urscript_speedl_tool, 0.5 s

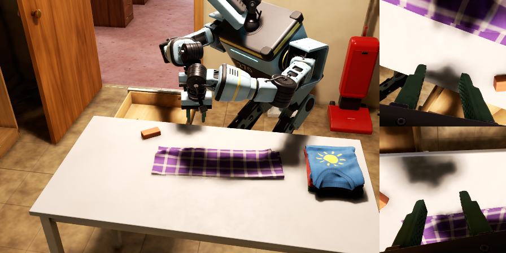R 5 871 1449, 1 97 -23, 100 -1 2, 45. L 14 871 1329, -2 97 23, -100 -1 -3, 44. Base. Camera 1813, -1 56 83, 100 1 0

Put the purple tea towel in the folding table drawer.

speedl(in_tool([0.000, 0.000, 0.000, 0.00, 0.00, 0.00]), a=5) # right
rq_move(152) # right
speedl(in_tool([0.000, 0.000, 0.000, 0.00, 0.00, 0.00]), a=5) # left
rq_move(152) # left
set_base([0.018, 0.170, -0.093])
